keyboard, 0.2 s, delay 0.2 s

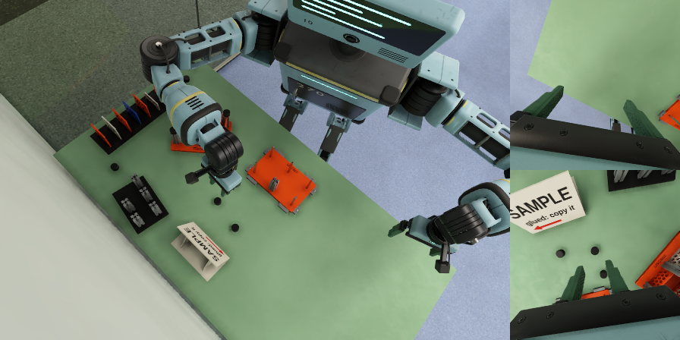R -32 903 338, -7 100 -6, -67 0 74, 38. L 506 875 180, 0 100 0, -91 0 42, 110. Base. Camera 1028, 7 91 40, 100 -8 0

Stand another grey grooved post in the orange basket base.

R> a46 f1 s11 i1 e1 l1
